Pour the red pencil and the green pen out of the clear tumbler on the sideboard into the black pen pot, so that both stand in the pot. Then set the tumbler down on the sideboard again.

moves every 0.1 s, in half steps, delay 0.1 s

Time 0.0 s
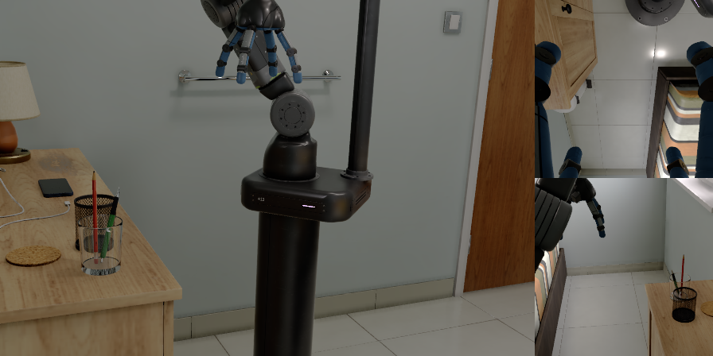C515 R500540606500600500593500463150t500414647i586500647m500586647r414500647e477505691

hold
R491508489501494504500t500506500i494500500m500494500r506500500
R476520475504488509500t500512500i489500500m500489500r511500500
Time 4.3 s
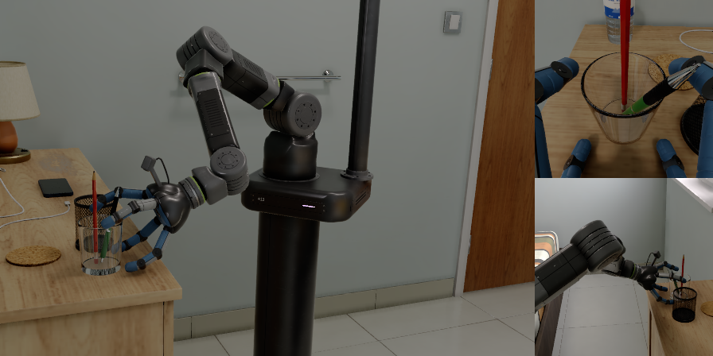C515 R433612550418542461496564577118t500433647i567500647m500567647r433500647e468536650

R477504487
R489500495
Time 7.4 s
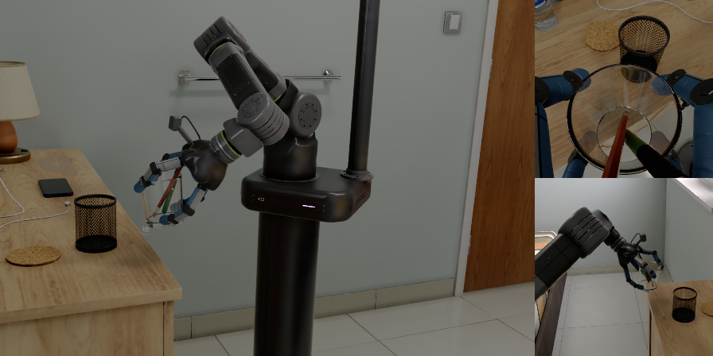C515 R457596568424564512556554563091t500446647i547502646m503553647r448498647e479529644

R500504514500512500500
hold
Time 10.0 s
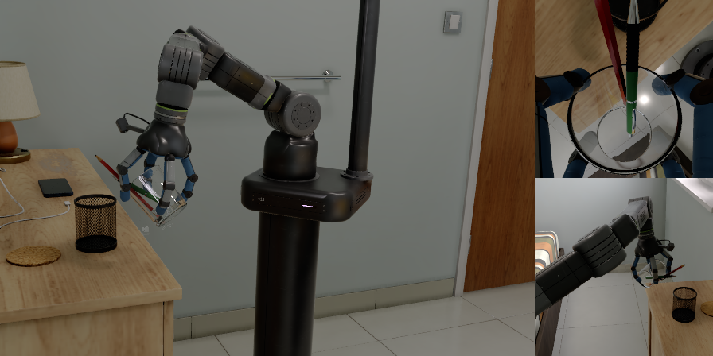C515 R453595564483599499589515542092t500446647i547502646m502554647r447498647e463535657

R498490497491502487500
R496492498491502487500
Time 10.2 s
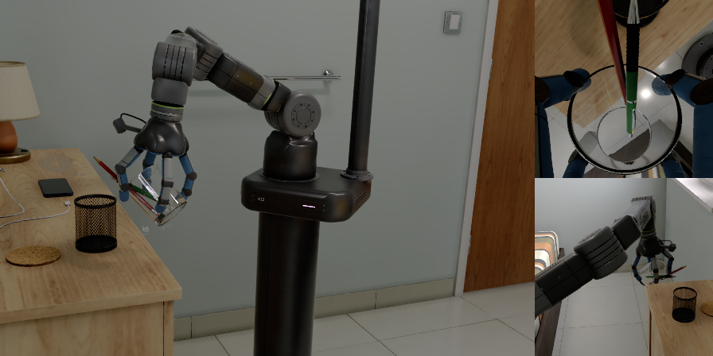C515 R452595564487599497590513541092t500446647i547502646m502554647r447498647e462535658

R497492495491502487500
R494490494489504483500i490493499
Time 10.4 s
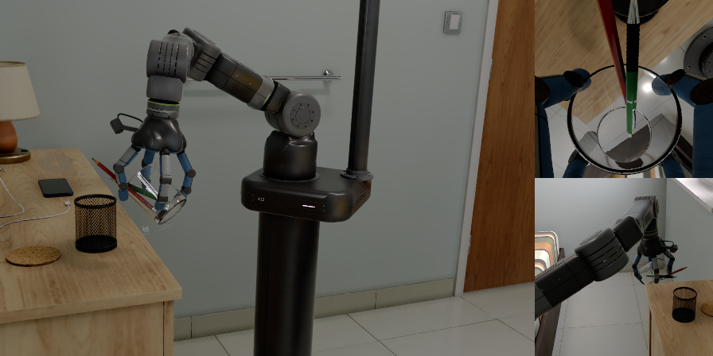C515 R452594564491599494591511541092t500446647i547502646m502554647r447498647e461536659

R491488494485504481500
R489486495481506474500e471522529
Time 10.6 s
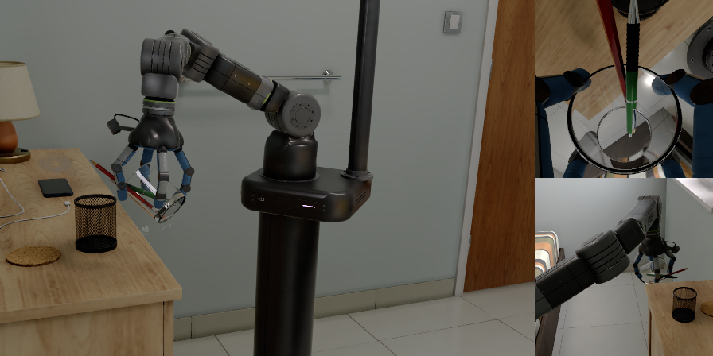C515 R452593563497599490592507539092t500446647i547502646m502554647r447498647e459537660

R490484492477506472500
R488482493474508469500
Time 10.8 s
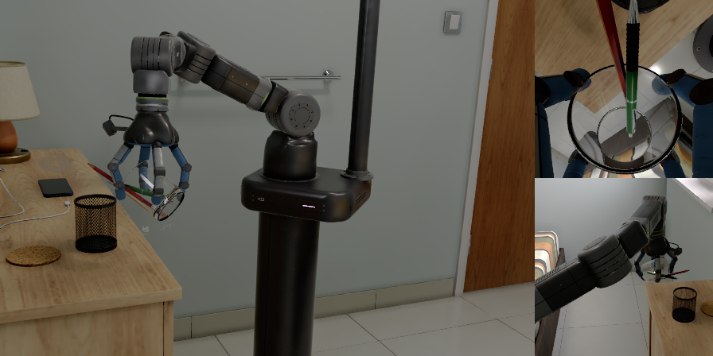C515 R451592562505599484593502537092t500446647i547502647m502554647r447498647e456539663

R488482493474508472500
R488486496477508477500
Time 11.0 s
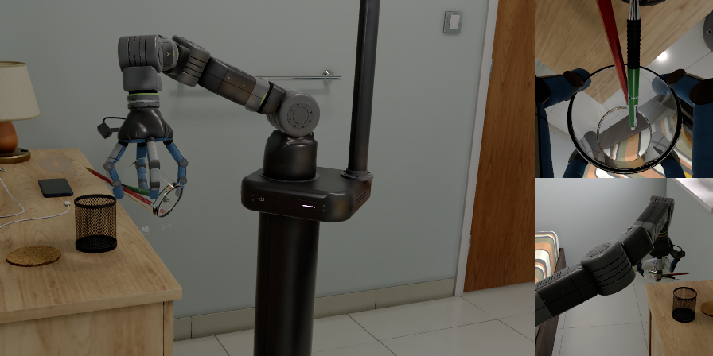C515 R450591561513596476594496535092t500446647i547502647m502554647r447498647e454541667

R489490498482506483500
R493492497
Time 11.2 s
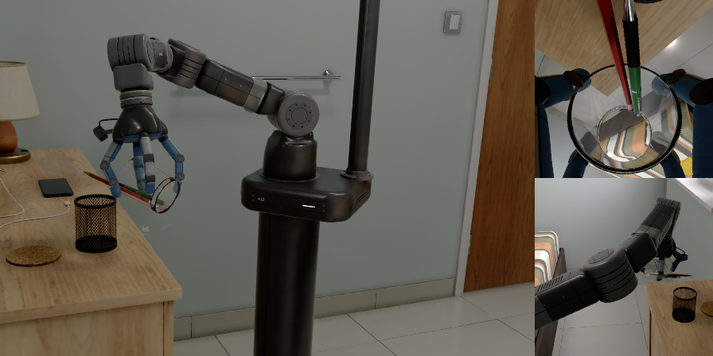C515 R450590561518594469594493533092t500446647i547502647m502554647r447498647e452543670

hold
R502498499499500498500
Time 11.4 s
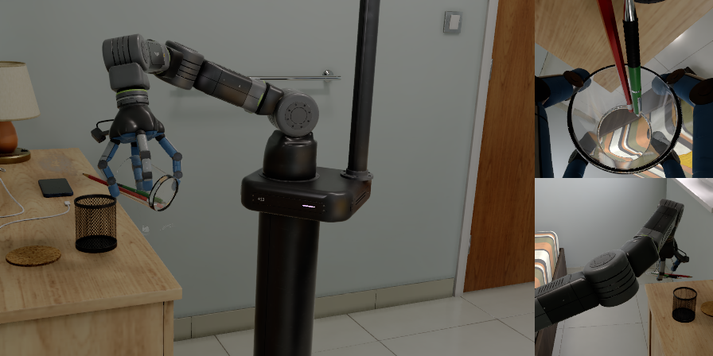C515 R449589561519593468594492533092t500446647i547502647m502554647r447498647e451543670

hold
hold
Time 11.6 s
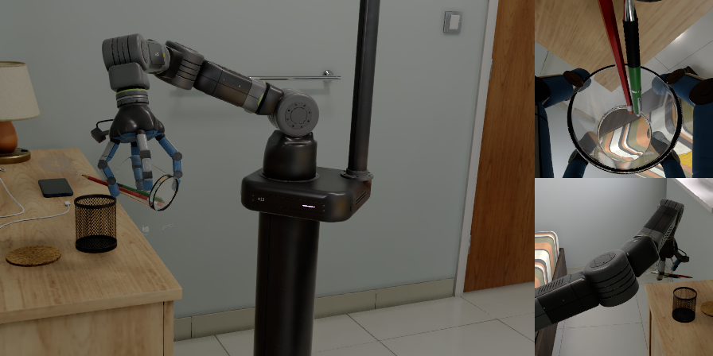C515 R449589561519593468594492533092t500446647i547502647m502554647r447498647e451543671

R497494502496500493500
R496492505490500485500
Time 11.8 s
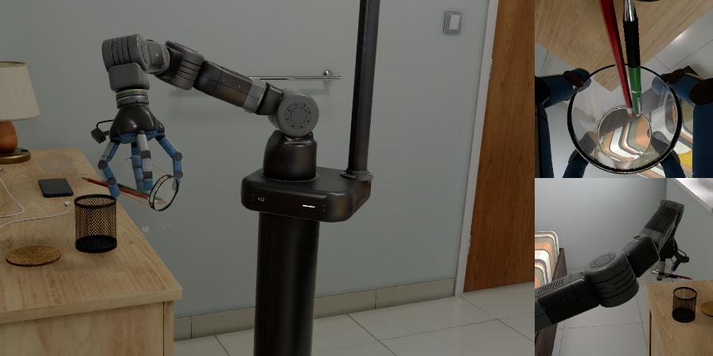C515 R449589561520592467594491533092t500446647i547502647m502554647r447498647e451543671

R492488510486500476500
R493488512483500471500
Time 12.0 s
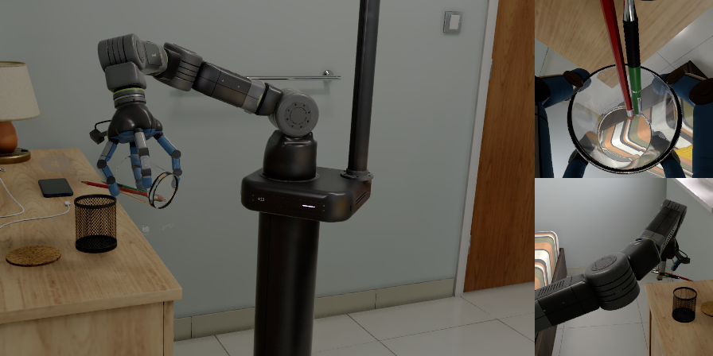C515 R449588561526589463593486533092t500446647i547502647m503554647r447498647e449546673

R491486511481500467500
R488488511478500467500
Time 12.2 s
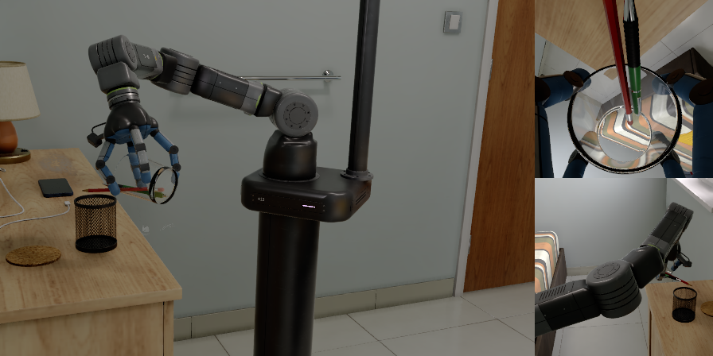C515 R448587562534584459592479534092t500446647i547502647m503554647r447498647e447549676

R487488509478500467500t499506500i490494498r521513495
R487490509479500468500
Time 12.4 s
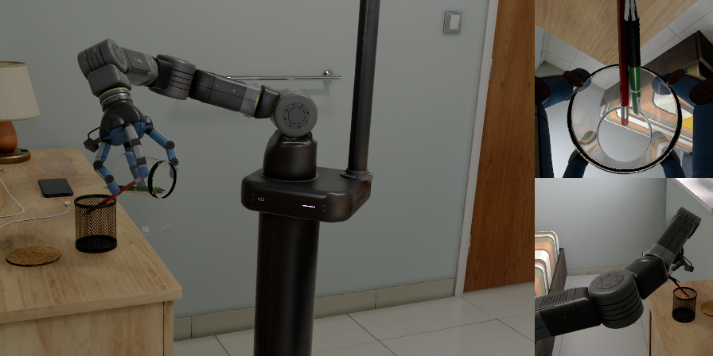C515 R448586563543577453589472536092t500446647i547502647m503554647r447498647e445554679

R487490509481500467500
R487490509481500467500
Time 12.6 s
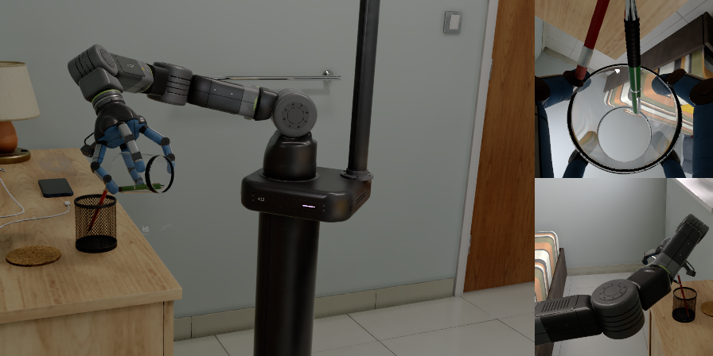C515 R447585563550570449586466538092t500446647i547502646m503554647r447498647e444558681

R483490511479500466500
R482488512479500468500
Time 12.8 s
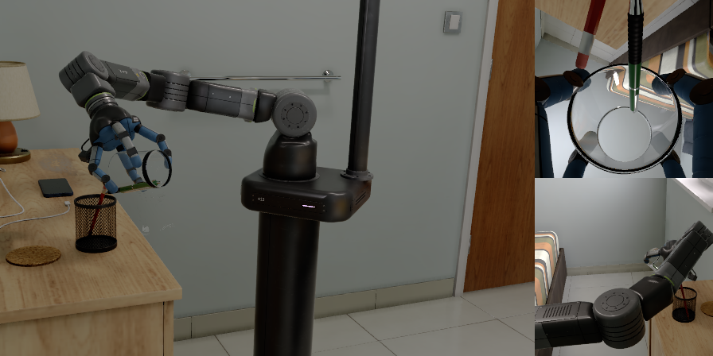C515 R446584564556561445583460540092t500446647i547502646m503554647r447498647e442563683

R477480516481500472500
R472472519484500477500
